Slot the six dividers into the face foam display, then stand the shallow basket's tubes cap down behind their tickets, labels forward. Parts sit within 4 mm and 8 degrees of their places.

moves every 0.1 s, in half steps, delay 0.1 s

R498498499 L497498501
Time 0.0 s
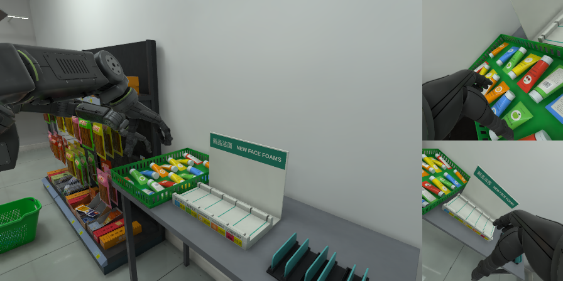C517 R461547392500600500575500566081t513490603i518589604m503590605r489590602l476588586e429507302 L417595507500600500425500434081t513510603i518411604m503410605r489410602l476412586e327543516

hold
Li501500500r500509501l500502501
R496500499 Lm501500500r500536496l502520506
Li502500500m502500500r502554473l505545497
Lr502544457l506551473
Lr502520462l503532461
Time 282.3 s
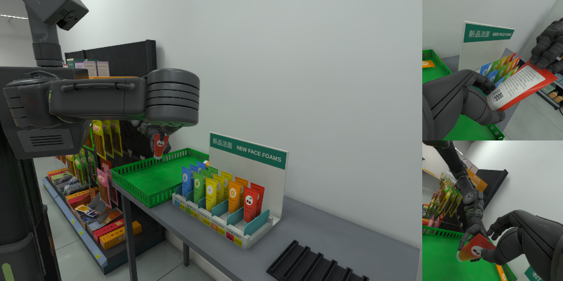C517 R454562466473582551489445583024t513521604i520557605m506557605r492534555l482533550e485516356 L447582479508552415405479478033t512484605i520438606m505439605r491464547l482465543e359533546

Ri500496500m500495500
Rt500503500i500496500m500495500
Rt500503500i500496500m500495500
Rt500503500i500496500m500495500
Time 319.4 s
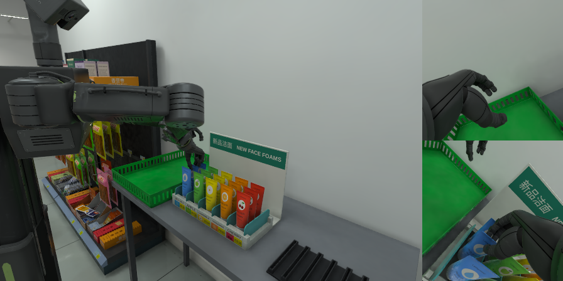C517 R484597472500600500567500574009t512529605i520551605m506550605r491534556l482533550e486522387 L483589539544590506445532423043t513489604i520433606m506433605r492466556l482467550e378555540

Rt500505500i500496500m500495500
Rt500500499i500496500m500500499
Rt501505498i500499499m499498498
Rt501510497i499498499m499496498r500500498l500500498
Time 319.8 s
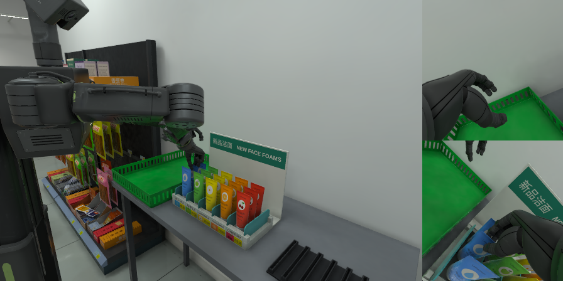C517 R484596472500600500567500574006t512530605i520548606m506548605r491534556l482533550e486522387 L483589539544590506445532423043t513489604i520433606m506433605r492466556l482467550e378555540

Ri499499499
Rt501508498i499498499r500500497l501500498
Rl501500498
Ri500497499r500500498
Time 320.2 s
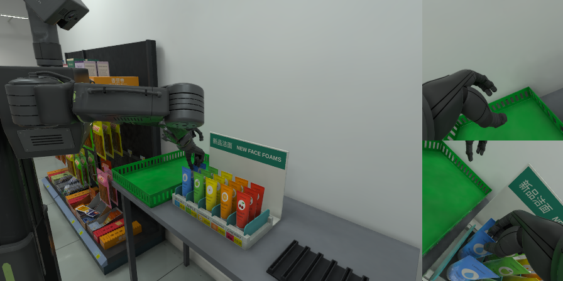C517 R484597472500600500567500574004t513532605i519549605m505548606r492534553l482533548e486522387 L483589539544590506445532423043t513489604i520433606m506433605r492466556l482467550e378555540

hold
Rt500507497r500500498l500500498
R499498497
R499494497500502500500
R502492497
R505492496500504500500t500507498r500501499l500501499
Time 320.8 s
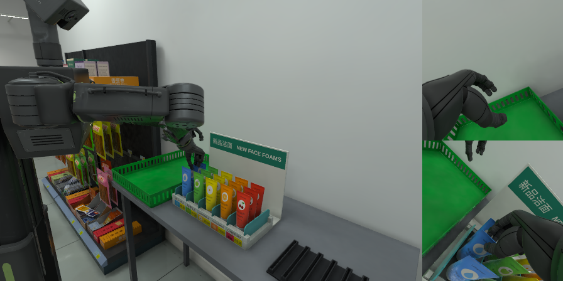C517 R484596472500600500568500573004t513532604i520549605m505548606r492533550l482533545e486522387 L483589539544590506445532423043t513489604i520433606m506433605r492466556l482467550e378555540

hold
hold
hold
R499498497
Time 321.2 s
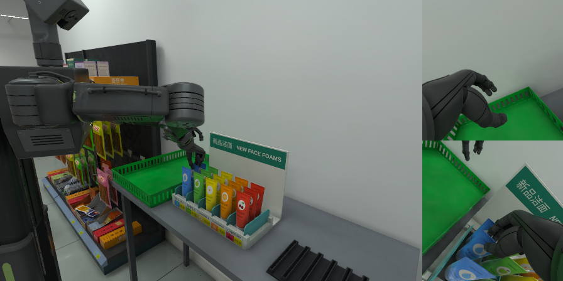C517 R485596472500600500569500572004t513532604i520549605m505548606r492534549l482534544e486522387 L483589539544590506445532423043t513489604i520433606m506433605r492466556l482467550e378555540

hold
hold
R501500498500496500500
R503500499500494500500
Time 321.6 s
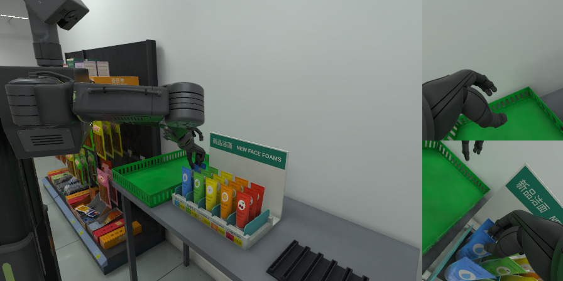C517 R485596472500600500569500573004t513532604i520549605m505548606r492534549l482534544e486522387 L483589539544590506445532423043t513489604i520433606m506433605r492466556l482467550e378555540

R503504499500494500500
R501504498
R499504497
hold
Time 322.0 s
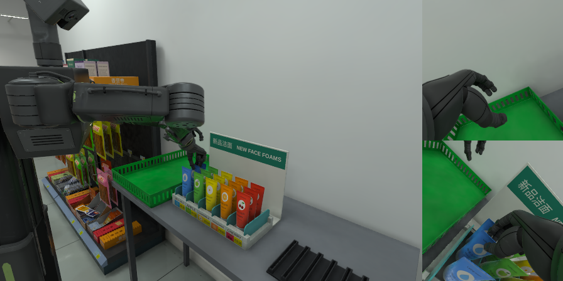C517 R485596472500600500567500575004t513532604i520549605m505548606r492534549l482534544e486522387 L483589539544590506445532423043t513489604i520433606m506433605r492466556l482467550e378555540

hold
Rt500503499i500498499m500498499
R499498497t500501500i500500501m500499500
R499496497t500499500i500501500m500501500
R498494496t500499500i500502500m500502500
R497482498t500498500i500503500m500503500
R498468496t500497500i500503500m500503500e502476497
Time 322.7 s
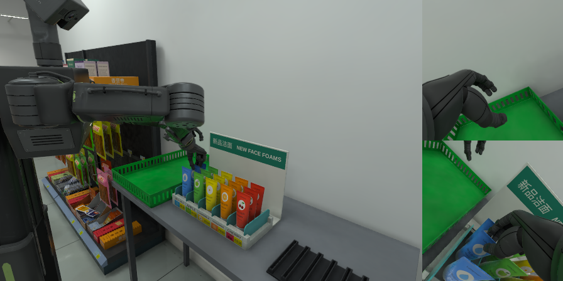C517 R485596472500600500567500575007t513530605i520550605m505549606r492534549l482534544e486522386 L483589539544590506445532423043t513489604i520433606m506433605r492466556l482467550e378555540

R506456487t500495500i500504500m500505500r500500502l500500501e502466487
R514452476501502498500i500502500r500500503l501498502e503460475
R520458468501504498500r500500503l501498503e503470468
R522466464500506500500r500500503
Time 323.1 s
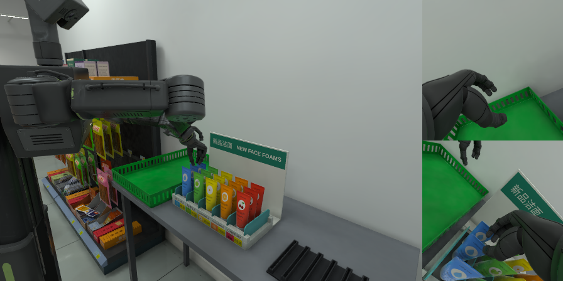C517 R486590471500600500567500574016t512526605i520554605m505554606r492534551l482533545e486517384 L483589539544590506445532423043t513489604i520433606m506433605r492466556l482467550e378554540

R515478474
Rr500500502l500500501
R502496494l500500501
Rl500500501
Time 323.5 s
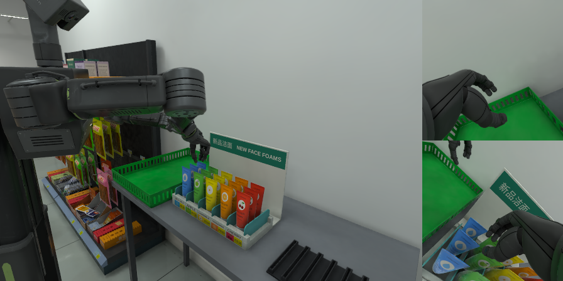C517 R490586466500600500569500573017t512525605i520554605m505555606r492534554l483532548e486514379 L483589539544590506445532423043t513489604i520433606m506433605r492466556l482467550e378555540

Rr500500501
Rl500500501
R503498492t500495500i500505500m500505500
R513494482t500489500i500510500m500510500l500501501
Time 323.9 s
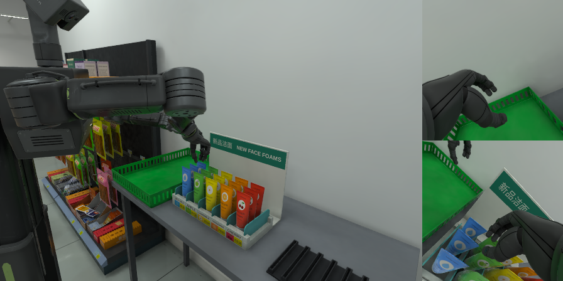C517 R490586466500600500569500573017t512525605i520554605m505555606r492534555l482532549e486514379 L483589539544590506445532423043t513489604i520433606m506433605r492466556l482467550e378555540

R530488465t500489500i500511500m500510500
R550482445
R566478429e497482427
R576474419e493478422
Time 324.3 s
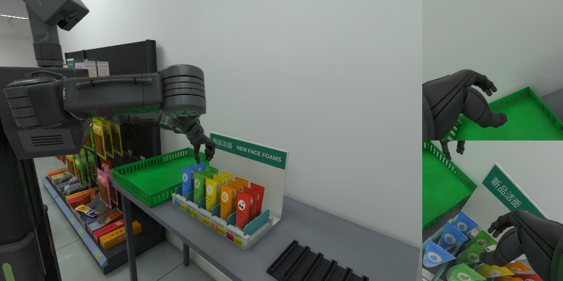C517 R496584460500600500569500573039t512514605i520565605m505565606r492534555l482533550e487513374 L483589539544590506445532423043t513489604i520433606m506433605r492466556l482467550e378555540

R578472416e489476424
R578472416e486476429
R578472416
R579472418
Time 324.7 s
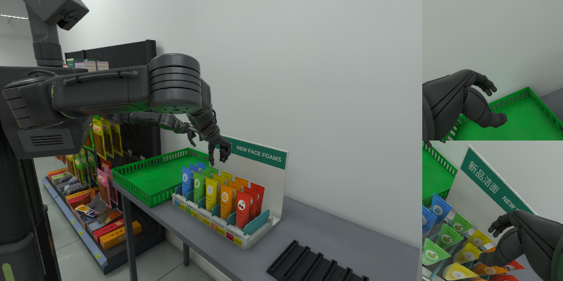C517 R510579446500600500569500573040t512513605i520566605m505565606r492534555l482533550e485509360 L483589538544590506445532423043t513489604i520433606m506433605r492466556l482467550e378555540

R566476429
R550482445
R532490464
R515494481
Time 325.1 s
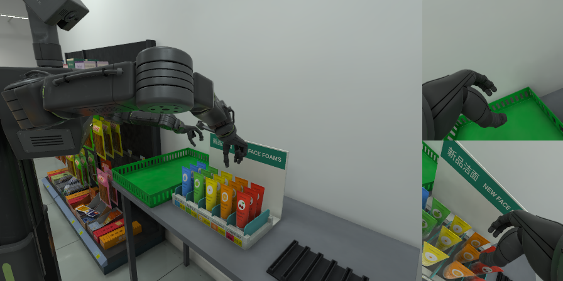C517 R521575435500600500569500573040t512513605i520566605m505565606r492534555l482533550e482507350 L483589538544590506445532423043t513489604i520433606m506433605r492466556l482467550e378555540

hold
hold
hold
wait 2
R497498501
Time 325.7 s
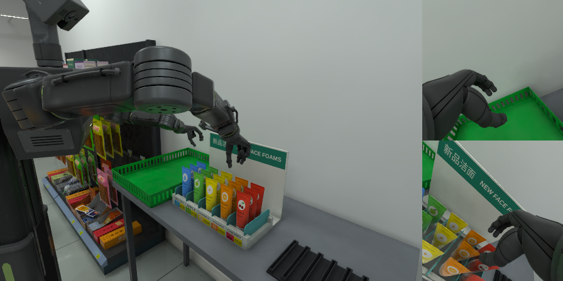C517 R522575433500600500569500573040t512513605i520566605m505565606r492534555l482533550e482507349 L483589538544590506445532423043t513489604i520433606m506433605r492466556l482467550e378555540

hold
R496498499
R496500499
hold
hold
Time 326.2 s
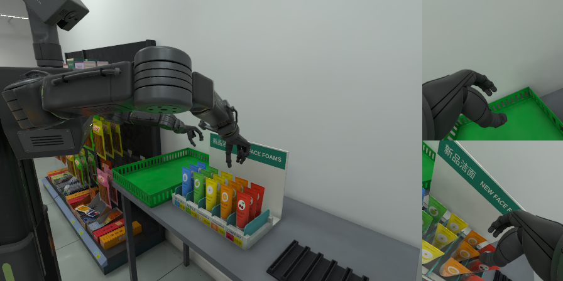C517 R522575434500600500569500573040t512513605i520566605m505565606r492534555l482533550e482507349 L483589539544590506445532423043t513489604i520433606m506433605r492466556l482467550e378555540

hold
R498498499
hold
hold
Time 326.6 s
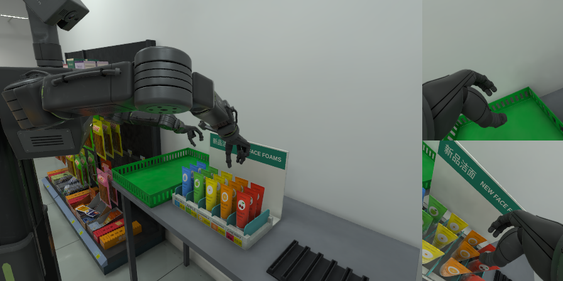C517 R522575434500600500569500573040t512513605i520566605m505565606r492534555l482533550e482507349 L483589539544590506445532423043t513489604i520433606m506433605r492466556l482467550e378555540

hold
hold
hold
hold
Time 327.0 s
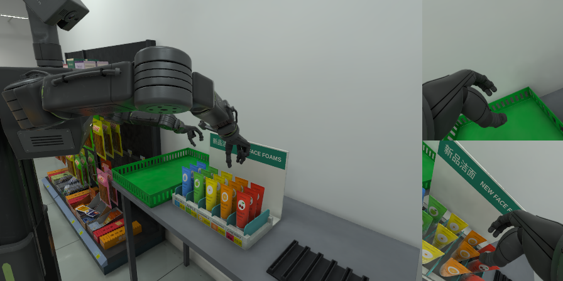C517 R522575434500600500569500573040t512513605i520566605m505565606r492534555l482533550e482507349 L483589539544590506445532423043t513489604i520433606m506433605r492466556l482467550e378555540

done
